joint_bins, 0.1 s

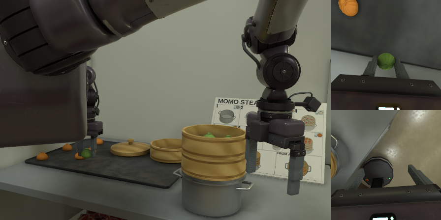R joints 114 39 -117 105 -74 15 154, 473 -176 182, 0 0 -100, 0 -100 0, 110. L joints 85 121 -107 124 -71 -10 -36, 203 478 72, 0 0 -100, 79 -61 -1, 41. Torso joints 765. Base. Camera 61 -628 400, 37 92 -15, 93 -38 1

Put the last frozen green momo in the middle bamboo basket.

128 128 128 128 128 128 128 255 128 115 128 134 127 125 145 72 128 128 128 128
